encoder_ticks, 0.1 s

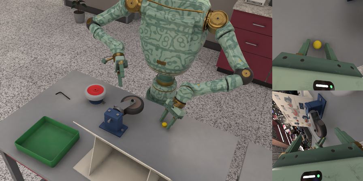R joints 22 59 -57 135 15 -45 -29, 400 -132 154, 70 53 -48, -38 -29 -88, 110. L joints 48 47 -79 106 52 -60 -128, 457 164 19, 42 -27 -87, -54 -84 0, 50. Torso joints 415. Base. Camera 1342 373 966, -71 -31 -64, -44 89 6
2301,2718,1400,3584,2219,1532,1723,110,2594,2579,1152,3253,2642,1367,589,50,415,0,0,2048

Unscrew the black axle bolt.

2301,2718,1400,3584,2219,1532,1723,110,2604,2585,1154,3269,2656,1352,596,50,415,0,0,2048
